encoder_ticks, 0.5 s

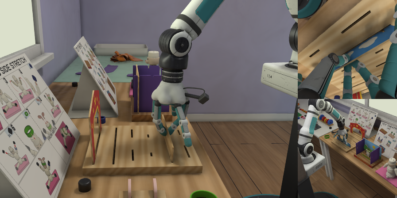R joints -11 33 106 -1 38 20, 581 97 61, 4 0 -100, 99 -15 4, 2, tips 0 -4 145, 112 -36 129, 6 10 146, -6 10 145, -112 -36 129. Torso joints 595. Base. Camera 811 851 399, -21 -93 -30, -98 22 2
1927,2427,3257,2041,2483,2270,2,0,-4,145,112,-36,129,6,10,146,-6,10,145,-112,-36,129,595,0,0,2048

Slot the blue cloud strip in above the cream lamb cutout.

1927,2412,3256,2041,2500,2270,1,0,15,132,112,-36,129,-3,-4,136,4,-5,134,-112,-36,129,595,0,0,2048
